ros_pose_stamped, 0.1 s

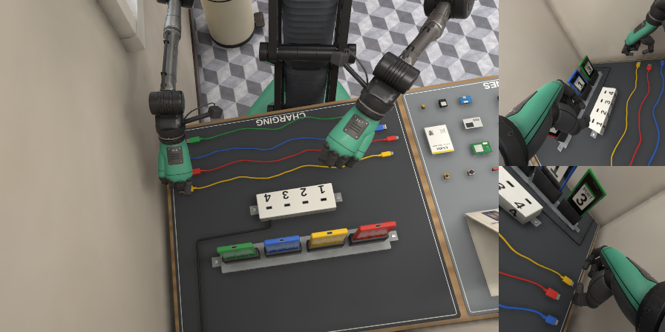R 469 -281 73, 4 -16 -99, 97 24 0, 18, tips 16 23 106, 17 68 108, 6 43 74, -10 40 67, -21 39 59. L 431 58 192, 7 -20 -98, -85 49 -16, 6, tips 16 -30 123, 16 -59 123, 6 -43 73, -10 -40 65, -21 -39 59. Base. Camera 771 2 1021, -34 -13 -93, -10 99 -10
right_pose: {position: {x: 0.4685, y: -0.2806, z: 0.0735}, orientation: {x: 0.614, y: 0.785, z: -0.051, w: 0.067}}
right_gripper: {position: 0.0179}
right_thumb: {thumb_x: 0.0164, thumb_y: 0.0229, thumb_z: 0.1063}
right_index: {index_x: 0.0171, index_y: 0.0681, index_z: 0.1077}
right_middle: {middle_x: 0.0059, middle_y: 0.0434, middle_z: 0.0740}
right_ring: {ring_x: -0.0098, ring_y: 0.0402, ring_z: 0.0665}
right_little: {little_x: -0.0211, little_y: 0.0394, little_z: 0.0593}
left_pose: {position: {x: 0.4314, y: 0.0577, z: 0.1925}, orientation: {x: 0.492, y: -0.864, z: 0.105, w: 0.021}}
left_gripper: {position: 0.0059}
left_thumb: {thumb_x: 0.0156, thumb_y: -0.0302, thumb_z: 0.1226}
left_index: {index_x: 0.0160, index_y: -0.0592, index_z: 0.1230}
left_middle: {middle_x: 0.0062, middle_y: -0.0431, middle_z: 0.0729}
left_ring: {ring_x: -0.0100, ring_y: -0.0405, ring_z: 0.0649}
left_little: {little_x: -0.0214, little_y: -0.0390, little_z: 0.0585}
base: {forward: 0.0000, left: 0.0000, turn_left: 0.000}

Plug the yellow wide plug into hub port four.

right_pose: {position: {x: 0.4689, y: -0.2970, z: 0.0591}, orientation: {x: 0.615, y: 0.784, z: -0.050, w: 0.069}}
right_gripper: {position: 0.0158}
right_thumb: {thumb_x: 0.0174, thumb_y: 0.0250, thumb_z: 0.1058}
right_index: {index_x: 0.0176, index_y: 0.0641, index_z: 0.1067}
right_middle: {middle_x: 0.0058, middle_y: 0.0435, middle_z: 0.0730}
right_ring: {ring_x: -0.0098, ring_y: 0.0403, ring_z: 0.0655}
right_little: {little_x: -0.0209, little_y: 0.0394, little_z: 0.0593}
left_pose: {position: {x: 0.4293, y: 0.0322, z: 0.1887}, orientation: {x: 0.463, y: -0.877, z: 0.123, w: 0.023}}
left_gripper: {position: 0.0009}
left_thumb: {thumb_x: 0.0155, thumb_y: -0.0318, thumb_z: 0.1229}
left_index: {index_x: 0.0163, index_y: -0.0610, index_z: 0.1236}
left_middle: {middle_x: 0.0062, middle_y: -0.0431, middle_z: 0.0730}
left_little: {little_x: -0.0213, little_y: -0.0389, little_z: 0.0592}
